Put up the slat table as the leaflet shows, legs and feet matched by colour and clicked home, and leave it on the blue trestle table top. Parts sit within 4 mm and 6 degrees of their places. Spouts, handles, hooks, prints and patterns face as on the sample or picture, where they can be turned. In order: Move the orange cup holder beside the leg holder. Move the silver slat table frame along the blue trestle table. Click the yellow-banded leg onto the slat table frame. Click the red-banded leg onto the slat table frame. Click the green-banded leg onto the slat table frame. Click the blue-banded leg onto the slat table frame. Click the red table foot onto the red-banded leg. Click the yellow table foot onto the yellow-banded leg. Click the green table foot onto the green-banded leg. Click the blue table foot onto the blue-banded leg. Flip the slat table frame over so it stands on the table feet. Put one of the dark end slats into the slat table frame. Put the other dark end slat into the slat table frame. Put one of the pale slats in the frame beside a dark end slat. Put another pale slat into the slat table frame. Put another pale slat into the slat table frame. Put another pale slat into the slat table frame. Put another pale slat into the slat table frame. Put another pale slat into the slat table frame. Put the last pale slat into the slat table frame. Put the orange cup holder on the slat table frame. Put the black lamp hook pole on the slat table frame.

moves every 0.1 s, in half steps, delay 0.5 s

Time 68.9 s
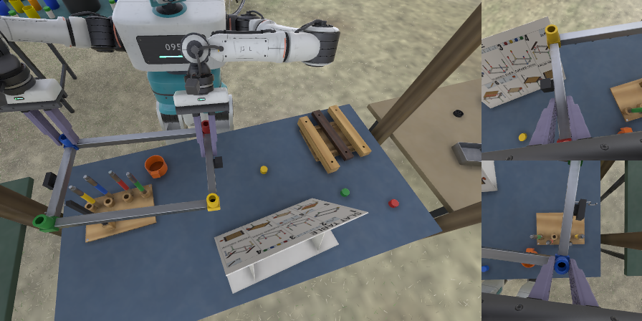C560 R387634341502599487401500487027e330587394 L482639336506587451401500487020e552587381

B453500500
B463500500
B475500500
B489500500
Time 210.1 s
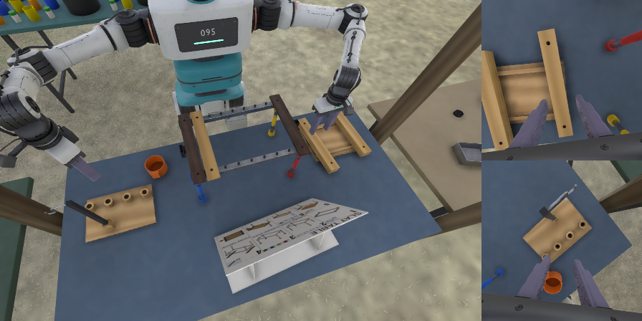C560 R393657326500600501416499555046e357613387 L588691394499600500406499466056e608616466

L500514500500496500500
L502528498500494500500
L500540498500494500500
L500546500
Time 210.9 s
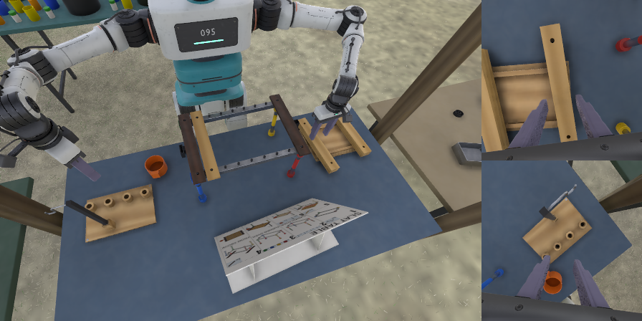C560 R393657326500600501416499555046e357613387 L590699393500600499407499464056e608618466

hold
L500500500500500500477
hold
hold
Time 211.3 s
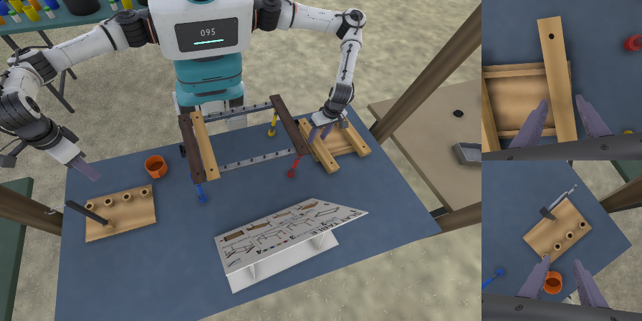C560 R393657326500600501416499555046e357613387 L590707394499600500407499463056e608620465

hold
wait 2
L500498500
L500488500500500500504
L498474498
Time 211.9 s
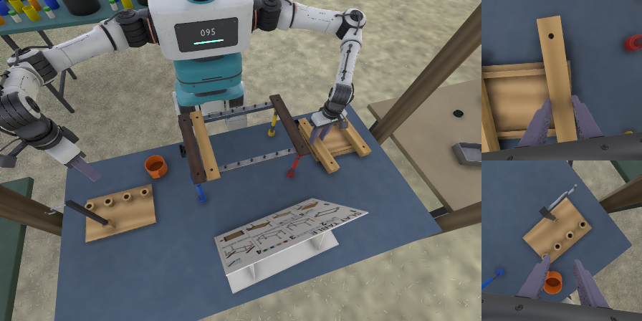C560 R393657326500600501416499555046e357613387 L590707394500600499407499463040e608620465

L490452499
L482432498500502498500
L476412496500504498500
L469402495500504500500
L467398495
L467400491502502500500
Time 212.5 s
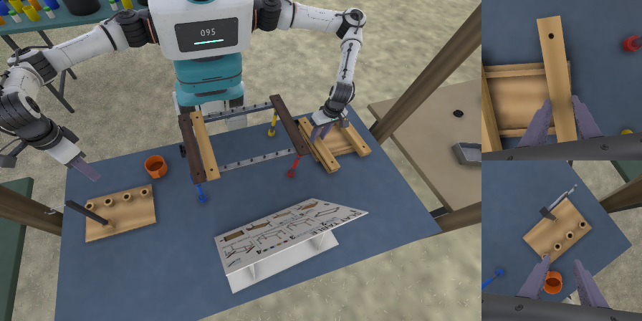C560 R393657326500600501416499555046e357613387 L590704393500600499407499463040e608619465

L461402488e495470466
L451406486502502502500e494466458
L436418484502502502500e489470445
L424434479e484472435
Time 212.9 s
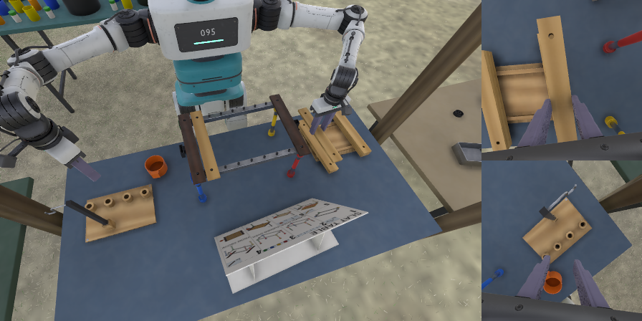C560 R393657326500600501416499555046e357613387 L585686393500600499406500465040e608616465

L411452476
L401468475502500502500
L397482473
L397490471
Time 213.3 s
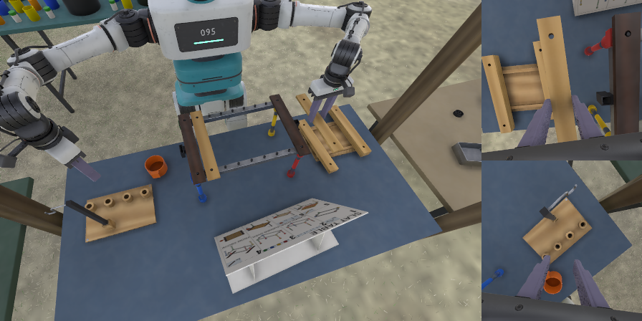C560 R393656326500600501416499555046e357612387 L576664391500600500406500467040e607610458

L397496471498502500500e455480426
L397498469e449478428
L397500471
L397502471498502502500
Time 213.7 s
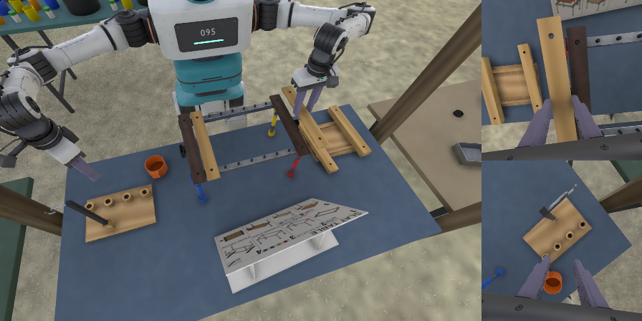C560 R393657326500600501416499555046e357613387 L557653386500600501406500467040e602605442

L397506471
L397506469498502502500
L397508469498502500500
L399510471498502500500e415488450
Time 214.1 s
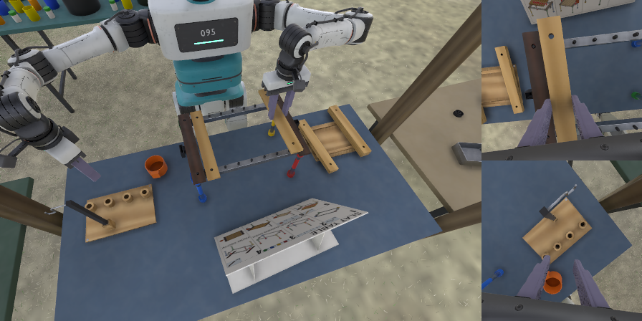C560 R393657326500600501416499555046e357613387 L534652380501600501405501468040e591600424

L405508473
L415506476498502502500
L434508482
L453506486
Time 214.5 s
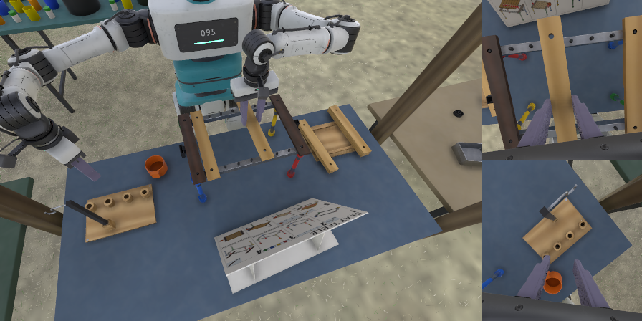C560 R393656326500600501416499555046e357613387 L511652373500600501405500469040e576599409

L475502492
hold
hold
hold
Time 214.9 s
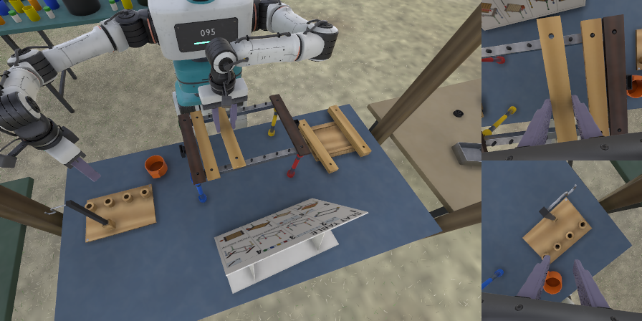C560 R393657326500600501416499555046e357613387 L490654368500600500405500470040e557597400

L500514500
L500528500
L502528500
L500518500
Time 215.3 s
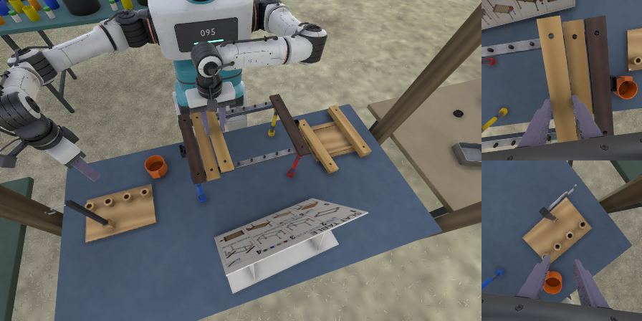C560 R393657326500600501416499555046e357613387 L484655366500600500405500470040e551598397

L500510500
L500506500500502500516
L500504500
hold
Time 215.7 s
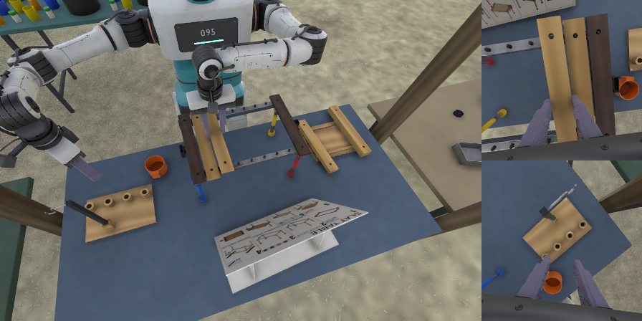C560 R393657326500600501416499555046e357613387 L484658366500600500405500470040e552599397

hold
hold
hold
hold
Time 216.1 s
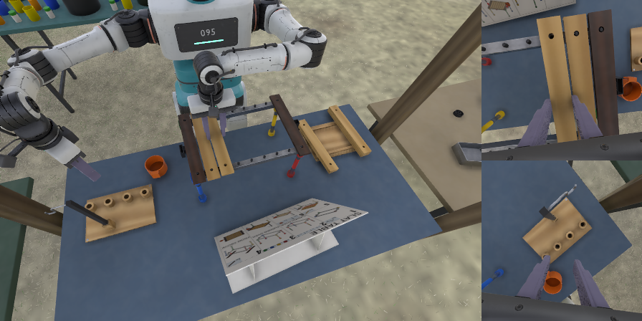C560 R393657326500600501416499555046e357613387 L484661366500600500404500471040e552601397

hold
L500490500
L504480502
L527478510
L556480521500498500500
L581478529e575488533
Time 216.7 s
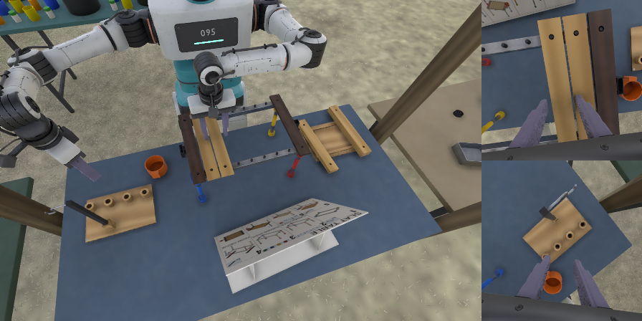C560 R393657326500600501416499555046e357613387 L484661366500600500404500471056e552601397

L593478534500498500500e584486544
L598480535
L600482537502498500500
L602486535
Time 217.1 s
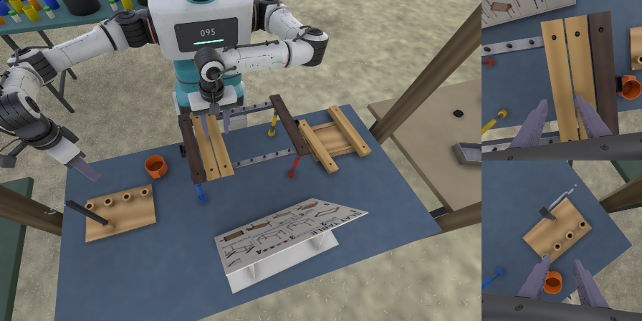C560 R393657326500600501416499555046e357613387 L486658367500600500404500471056e554600398

L602490535502498498500
L602494535
L602496535502498500500
L602502535504498500500
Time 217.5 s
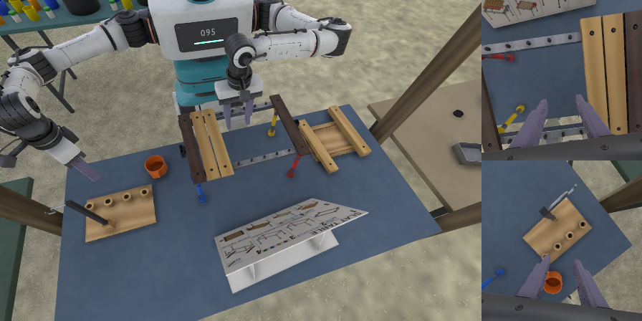C560 R393657326500600501416499555046e357613387 L505654373499600499405499470056e573598407

L602508535e552514584
L602514535502498498500e546514588
L600518535
L598526535502498500500
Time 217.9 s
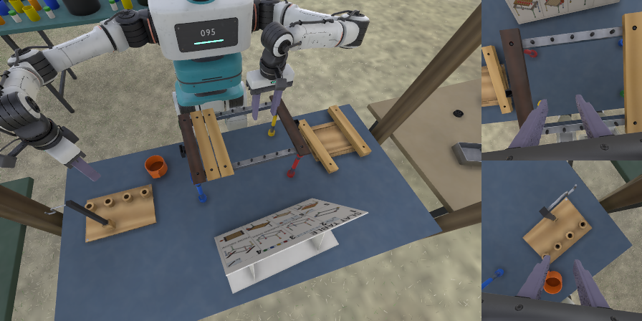C560 R393657326500600501416499555046e357613387 L528651381499600499405499468056e589600422

L598532535
L595540533500498498500
L593544532
L591548530
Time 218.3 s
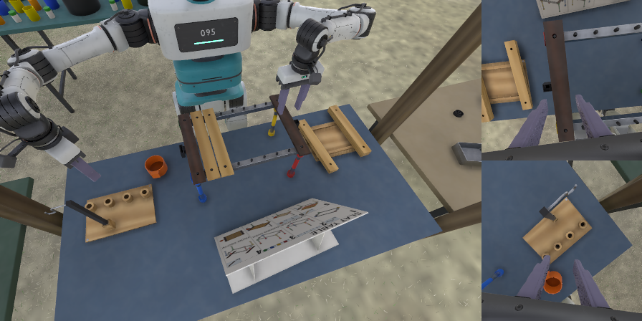C560 R393657326500600501416499555046e357613387 L550653389499600500406499467056e601604441

L589552528
L587556526
L589556526498500498500
L589554526
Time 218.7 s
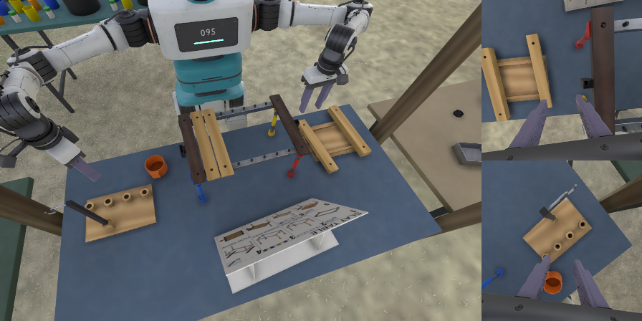C560 R393657326500600501416499555046e357613387 L572660396499600501406499466056e607610460

L589554526
L589554526500502498500
L587554526
L583550527
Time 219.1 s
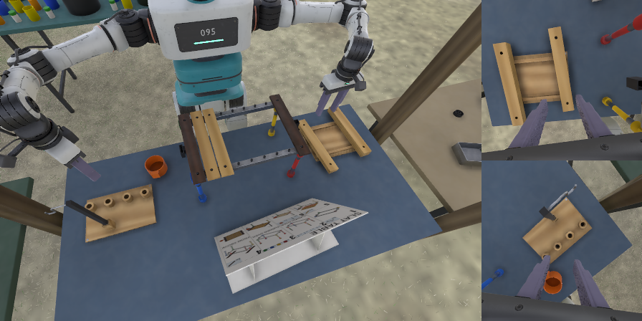C560 R393657326500600501416499555046e357613387 L592671402499600501406499466056e608613475

L577546525498500498500
L560536521
L539524512
L519510506
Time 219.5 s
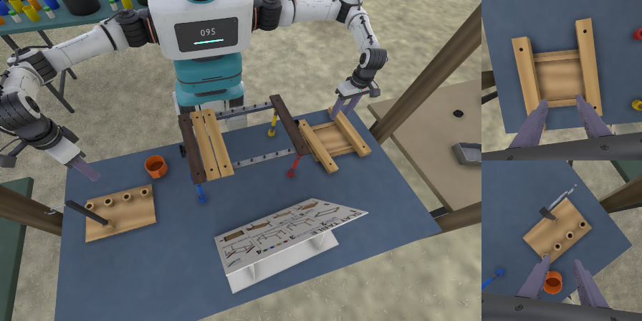C560 R393657326500600501416499555046e357613387 L611683408499600500406499466056e607614483

L506502501
hold
hold
L500514500
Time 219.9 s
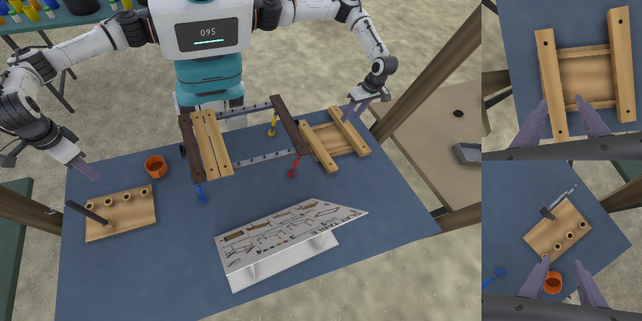C560 R393656326500600501416499555046e357613387 L628693413500600499406499467056e607615485

L502530500
L504544500
L502546500
L500538500
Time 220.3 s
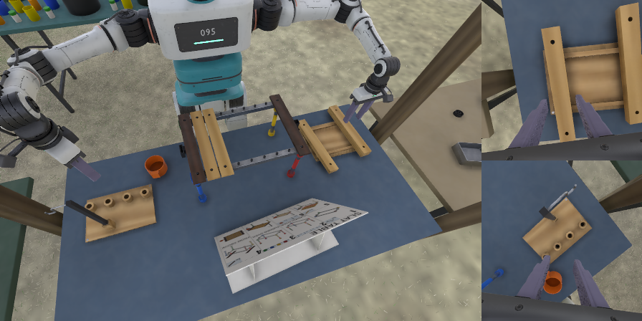C560 R393657326500600501416499555046e357613387 L630695414500600499406500467056e607615485

L500524500
L500512500
hold
hold
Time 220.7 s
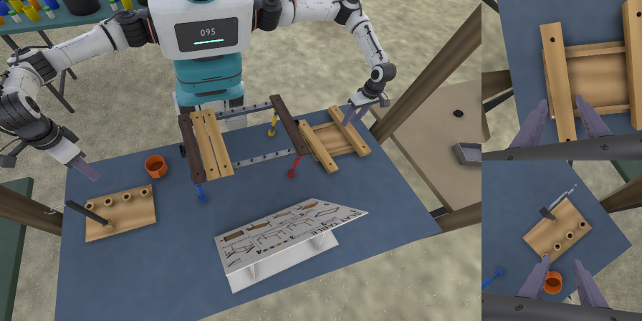C560 R393657326500600501416499555046e357613387 L631702414500600500406500467056e607615484

hold
L500500500500500500477
hold
hold
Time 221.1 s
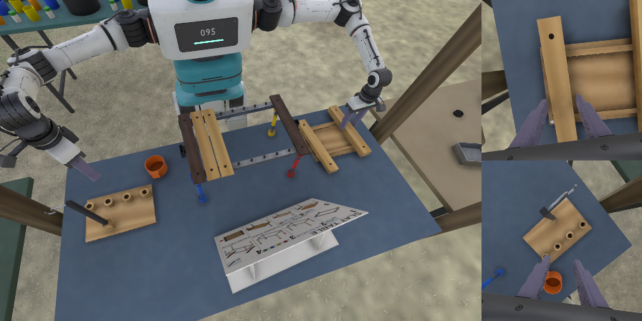C560 R393657326500600501416499555046e357613387 L631707414500600499406500467056e607616482

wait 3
L500492500
L500482500
L486470495500500500504
L461458488
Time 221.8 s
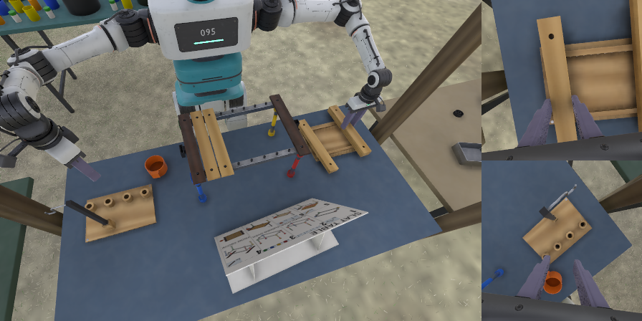C560 R393657326500600501416499555046e357613387 L631707414500600499406500467040e607616482

L438450480
L423442475
L417436472
L415436472
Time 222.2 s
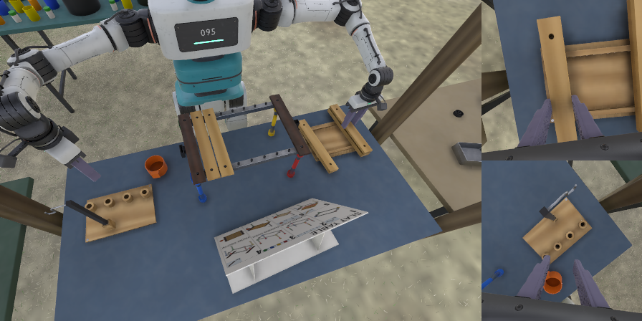C560 R393657326500600501416499555046e357613387 L630704414500600499406500467040e607616483

L413436472
L413436472502500502500
L413436470
L413436470
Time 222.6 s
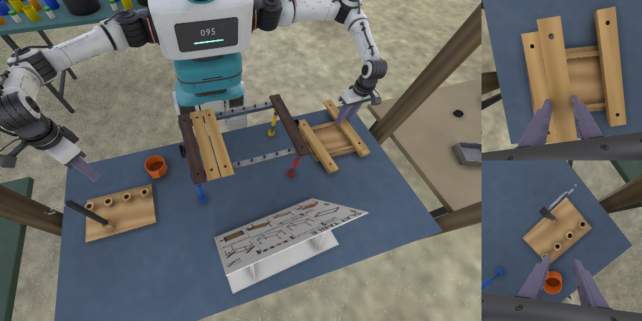C560 R393657326500600501416499555046e357613387 L616692410501600499406501467040e607615484

L413438472
L413440470500500502500
L413442468
L411444470
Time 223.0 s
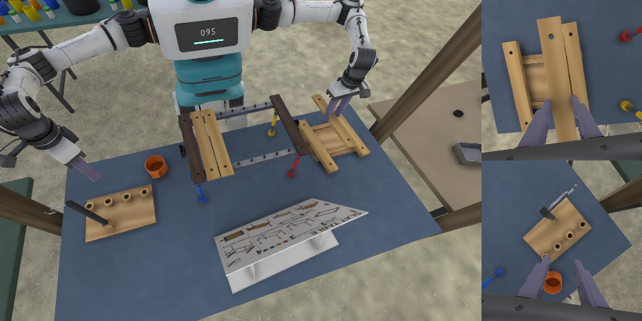C560 R393657326500600501416499555046e357613387 L597678403501600500406501467040e608615479

L407448468
L403456467e476466412
L400468465e470460414
L398478465e464464417
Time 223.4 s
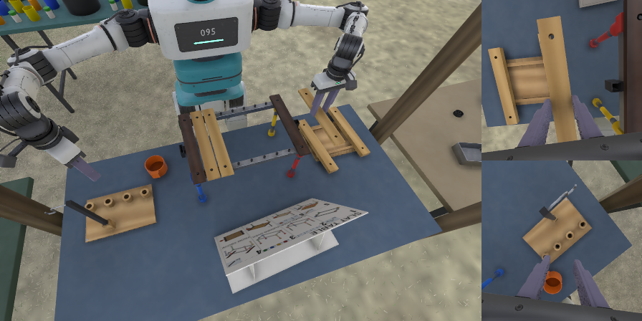C560 R393656326500600501416499555046e357613387 L578665397500600500406500466040e608614466

L396488465498502502500e456468418
L396494463e448470418
L396500463498502502500
L394504464498504500500
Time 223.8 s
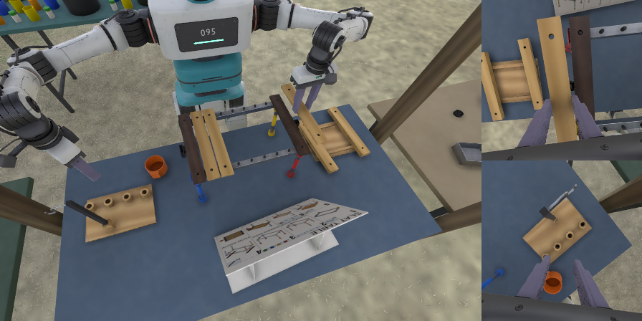C560 R393656326500600501416499555046e357613387 L557654390500600501406501467040e604610447

L394506464
L396508463498502502500
L400510465498502502500
L405510467
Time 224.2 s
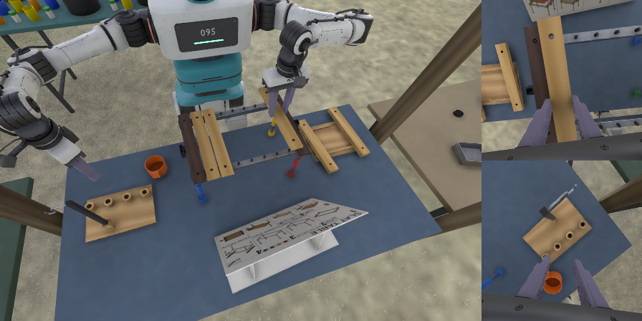C560 R393657326500600501416499555046e357613387 L534652382500600500405500467040e595603428

L419508471498502500500e432492460
L440506479e449492475
L465502487
hold
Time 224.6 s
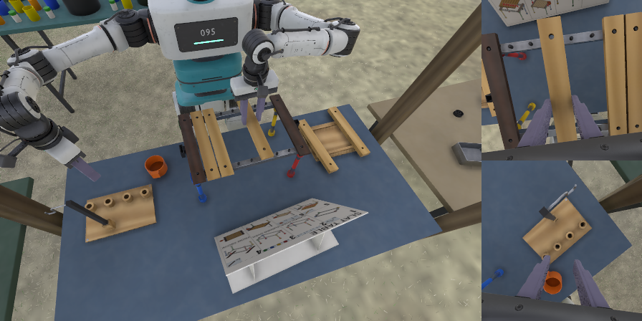C560 R393657326500600501416499555046e357613387 L511653375500600500405500469040e579601411

L500500498
hold
L500500500
L500508500
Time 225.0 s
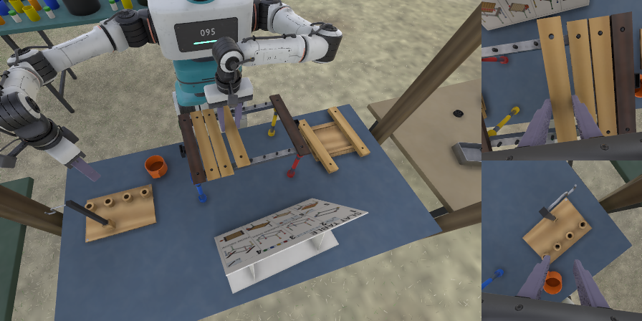C560 R393657326500600501416499555046e357613387 L495655369500600500405500470040e563599402

L502524500
L502530500
L500522500
L500512500
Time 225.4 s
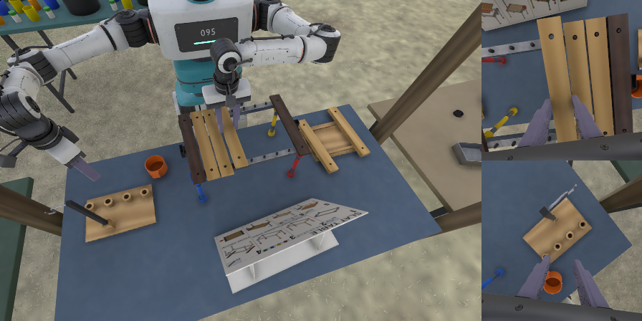C560 R393657326500600501416499555046e357613387 L495655369500600499405500470040e562600401

L500508500
L500506500500500500516
hold
hold
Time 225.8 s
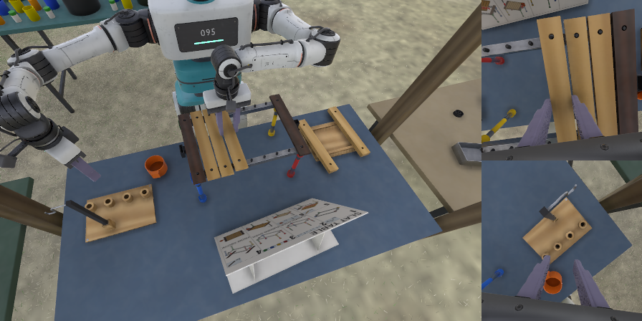C560 R393657326500600501416499555046e357613387 L495660369500600499405500470040e562602401

hold
hold
hold
hold
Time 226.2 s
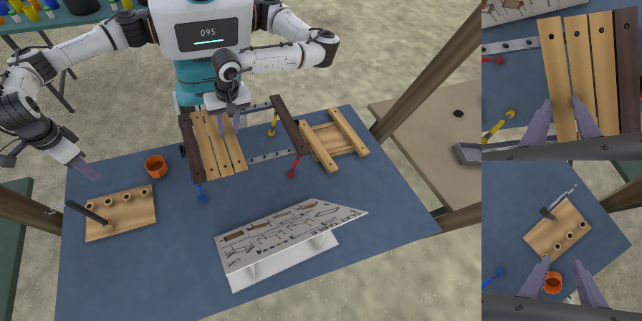C560 R393657326500600501416499555046e357613387 L495662369500600499405500470040e563603401

hold
L500490500
L504480502
L525474508
L549474514
L576480521
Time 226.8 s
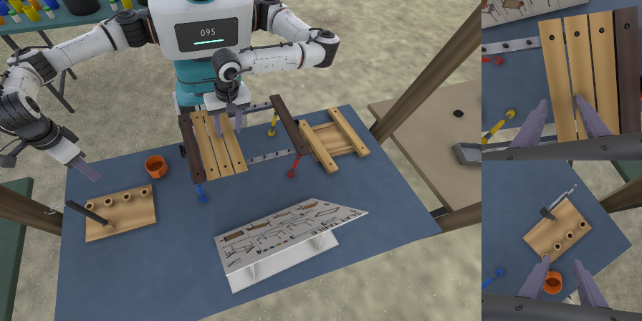C560 R393657326500600501416499555046e357613387 L495661369500600499405500470056e563603401

L597490527e581502553
L605496528e584504563
L607500528502498500500e578510567
L605502528e571514570
